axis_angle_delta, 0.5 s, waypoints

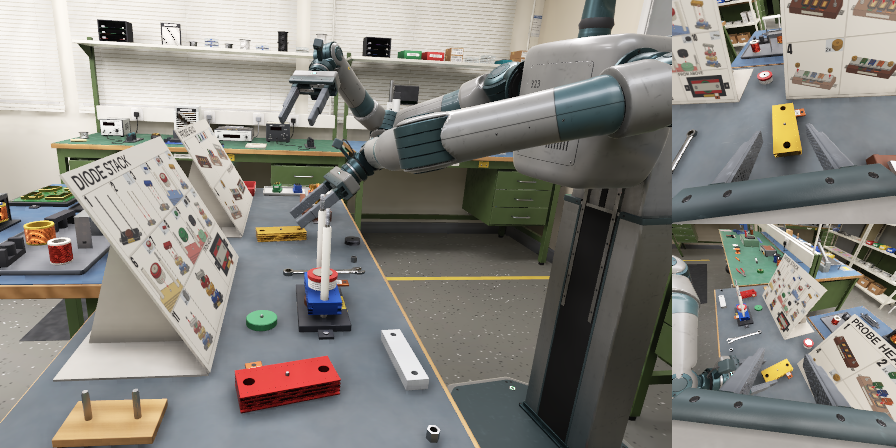R 631 -316 297, 44 63 -64, 82 -58 0, 72. L 634 -237 55, 77 3 -63, 3 -100 0, 80. Camera 820 830 365, -25 -93 -29, -97 24 5

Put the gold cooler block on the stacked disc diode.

right position: 0.0 0.0 0.0; rotation: -0.99 0.09 0.10 0.1
left position: 0.9 -0.1 -1.0; rotation: -0.34 0.63 -0.70 0.4; gripper: 7.5
